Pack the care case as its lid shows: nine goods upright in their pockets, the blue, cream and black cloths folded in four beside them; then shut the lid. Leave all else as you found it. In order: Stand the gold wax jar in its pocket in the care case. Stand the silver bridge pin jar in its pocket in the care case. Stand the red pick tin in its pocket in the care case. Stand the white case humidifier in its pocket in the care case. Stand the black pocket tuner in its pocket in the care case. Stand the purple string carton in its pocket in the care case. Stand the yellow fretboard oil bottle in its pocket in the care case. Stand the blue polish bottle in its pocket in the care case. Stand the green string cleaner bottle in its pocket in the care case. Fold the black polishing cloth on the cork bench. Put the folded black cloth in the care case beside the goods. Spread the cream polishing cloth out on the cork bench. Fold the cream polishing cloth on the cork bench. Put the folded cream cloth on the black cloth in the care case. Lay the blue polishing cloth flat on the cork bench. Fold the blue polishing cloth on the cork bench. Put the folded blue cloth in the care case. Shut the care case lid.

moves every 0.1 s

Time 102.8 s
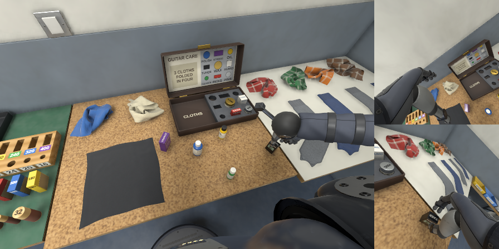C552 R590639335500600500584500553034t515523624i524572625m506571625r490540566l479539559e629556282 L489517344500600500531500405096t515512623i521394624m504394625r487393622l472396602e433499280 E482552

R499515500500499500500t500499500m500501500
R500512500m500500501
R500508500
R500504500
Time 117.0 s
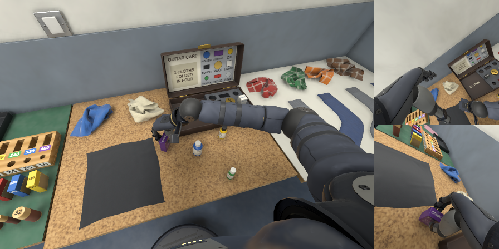C552 R478641340500600500405500531026t515526625i524566626m506567626r490540566l478539559e580591319 L489517344500600500531500405096t515512623i521394624m504394625r487393622l472396602e433499280 E482552

Rt500504500i500493500m500494500
Rt500501499i500497499m500499499
Rt500508498i499496498m500498498r500500499
Rt501515496i499494497m500496497r500500497l501500498
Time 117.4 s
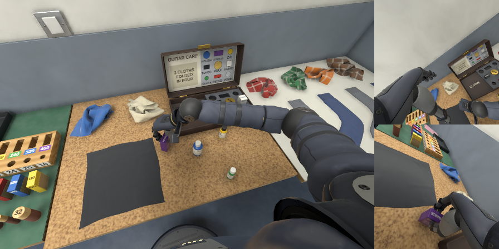C552 R478641340500600500405500531023t515525624i524563626m506564625r490540566l478539559e580591319 L489517344500600500531500405096t515512623i521394624m504394625r487393622l472396602e433499280 E482552

Rt502518495i499492497m500493497
Rm500493498r500500497l501500497
Rt502516496i499491498r500500497
Rl501500498
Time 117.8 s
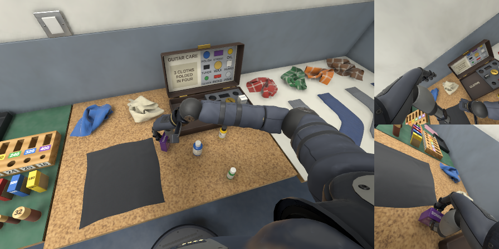C552 R478642340500600500405500531021t515527624i524563625m507564625r490540562l479540556e580591319 L489517344500600500531500405096t515512623i521394624m504394625r487393622l472396602e433499280 E482552

Rr500500497l500500498
hold
R499496500i498491497r500501497l500500498
R499490500
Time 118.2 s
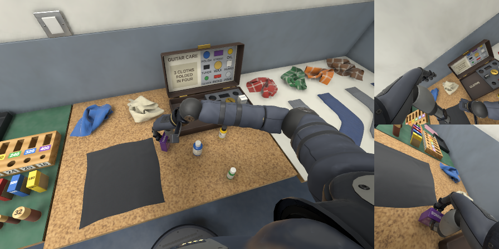C552 R478641340500600500405500531021t515527624i524563626m507564625r490540559l479540554e580590319 L489517344500600500531500405096t515512623i521394624m504394625r487393622l472396602e433499280 E482552

R500482500r500501498l500501498
R500475500
R500469500
R500468500r499501499l500501499
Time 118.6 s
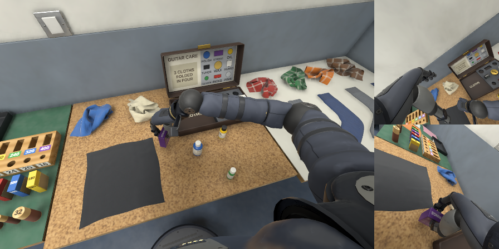C552 R478631340500600500405500531021t515527624i524563626m507564625r490541557l478541552e580587321 L489517344500600500531500405096t515512623i521394624m504394625r487393622l472396602e433499280 E482552

R503470503
R507472507
R512479511499502499500t503516495r500501499l500501499
R516488515499507500500
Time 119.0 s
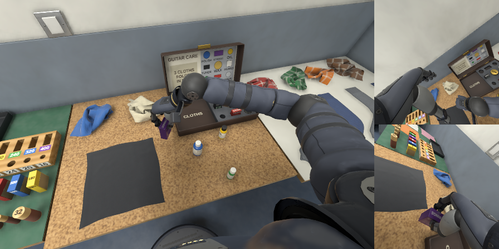C552 R481620343500600500405500532021t515527624i524563626m507564625r490542556l478542551e582581322 L489517344500600500531500405096t515512623i521394624m504394625r487393622l472396602e433499280 E482552

R522495521500512500500e516492496
R528499527500514500500e520491494
R532500532500514500500
R534500533500514500500
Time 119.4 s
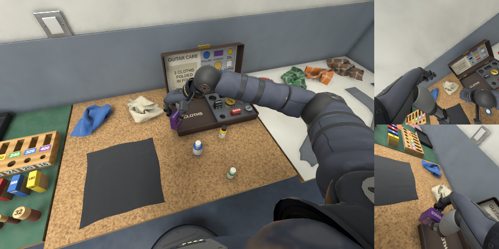C552 R492619353500600500413500549021t516527624i524563626m507564625r490543556l478542551e590578320 L489517344500600500531500405096t515512623i521394624m504394625r487393622l472396602e433499280 E482552

R534500533500514500500
R534500532501514500500
R534500532501514499500
R533500532500514499500
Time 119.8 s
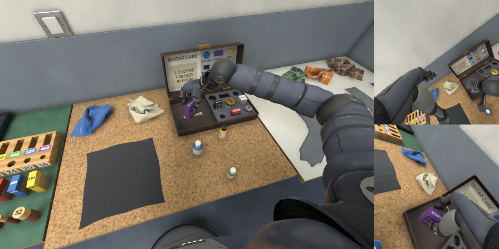C552 R506619367500600500425500566021t516527624i524563626m507564625r490543556l478542551e597576316 L489517344500600500531500405096t515512623i521394624m504394625r487393622l472396602e433499280 E482552

R533500533500514500500
R533499533500514500500
R534499532500514500500
R533499532501514500500
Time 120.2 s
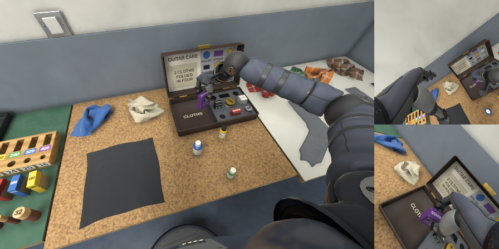C552 R521619381500600499440500580021t516527624i524563626m507564625r490543556l478542551e600575315 L489517344500600500531500405096t515512623i521394624m504394625r487393622l472396602e433499280 E482552

R533500532501514500500e503494500
R533500532500514499500
R534499533500514499500
R533500532500514500500
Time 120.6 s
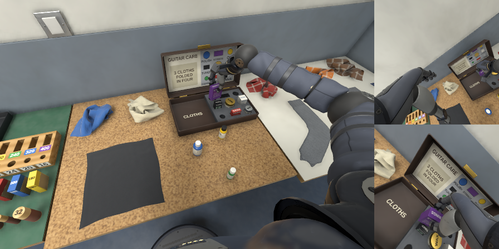C552 R535619395500600499458501591021t516527624i524563626m507564625r490543556l478542551e600573315 L489517344500600500531500405096t515512623i521394624m504394625r487393622l472396602e433499280 E482552

R533500531501514500500
R532500530501514500500
R525502526501512500500
R516506519500507499500
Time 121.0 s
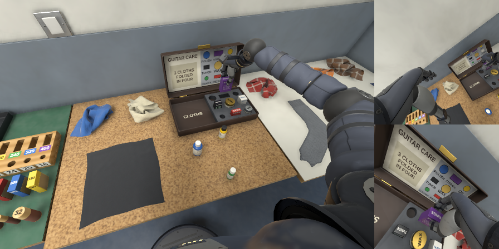C552 R548619408499600500477500597021t516527624i524563626m507564625r490543556l478542551e598573317 L489517344500600500531500405096t515512623i521394624m504394625r487393622l472396602e433499280 E482552

R508513512500503499500
R502518507
R499520504
R499519502
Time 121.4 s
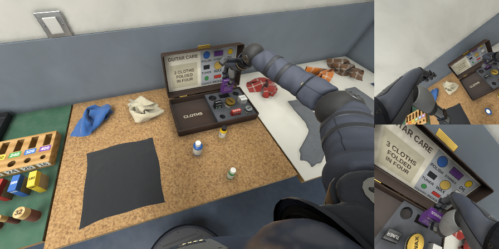C552 R550626412500600499479501598021t516527624i524563626m507564625r490543556l478542551e595575318 L489517344500600500531500405096t515512623i521394624m504394625r487393622l472396602e433499280 E482552

R499516500
R500512500
R500507500
hold
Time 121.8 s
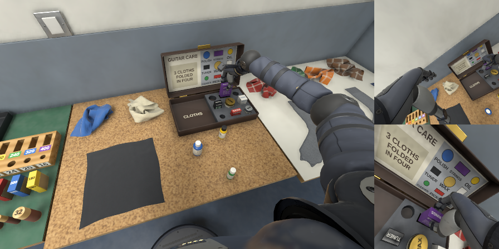C552 R550632412500600500479500598021t516527624i524563626m507564625r490543556l478542551e594578318 L489517344500600500531500405096t515512623i521394624m504394625r487393622l472396602e433499280 E482552

hold
hold
hold
R500500499502498500500
R500501499502497500500t501515496r500501500
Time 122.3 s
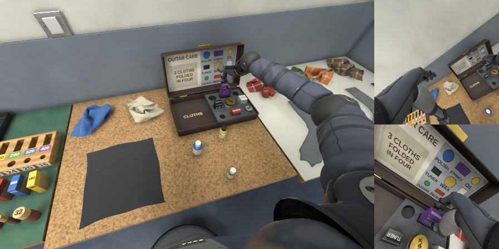C552 R550632412500600501478499597021t516527624i524563626m507564625r490543556l478542551e594578317 L489517344500600500531500405096t515512623i521394624m504394625r487393622l472396602e433499280 E482552

hold
R500502500
R499504500501500501500
R499506500
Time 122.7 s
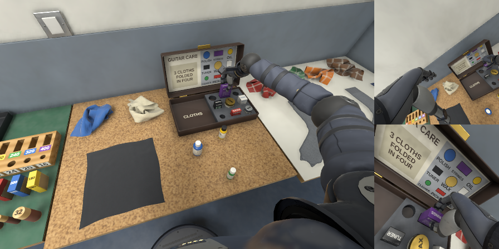C552 R550633412499600502477498597021t516527624i524563626m507564625r490543556l478542551e594578317 L489517344500600500531500405096t515512623i521394624m504394625r487393622l472396602e433499280 E482552

R500506500500500500500
R500507500e499499501
R500507499
R500507500
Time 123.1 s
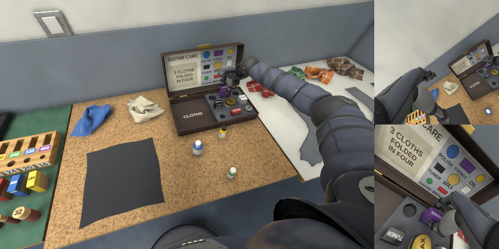C552 R550636412500600502477498597021t516527624i524563626m507564625r490543556l478542551e594579317 L489517344500600500531500405096t515512623i521394624m504394625r487393622l472396602e433499280 E482552

R500507500
R500507499
hold
hold
